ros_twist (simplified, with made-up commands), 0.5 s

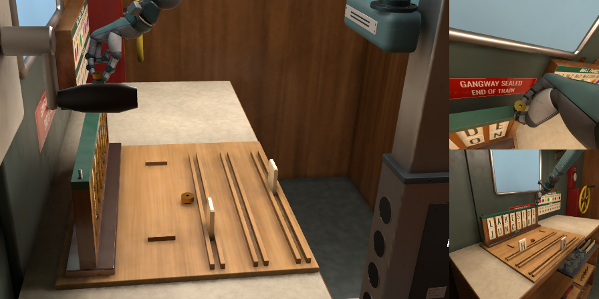R 135 760 207, -33 27 -90, 60 80 2, 10, tips 14 29 124, 16 64 125, 6 44 67. Base. Camera -1088 667 597, 89 -15 -43, -15 -99 3

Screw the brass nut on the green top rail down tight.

twist: {linear: {x: 0.000, y: 0.004, z: 0.000}, angular: {x: -0.16, y: -0.21, z: 0.24}}
gripper: {position: 0.013}
thumb: {thumb_x: -0.006, thumb_y: -0.036, thumb_z: 0.008}
index: {index_x: -0.003, index_y: 0.032, index_z: 0.008}
middle: {middle_x: 0.000, middle_y: 0.000, middle_z: 0.003}
cmd_vel: {linear: {x: 0.000, y: 0.000}, angular: {z: 0.000}}
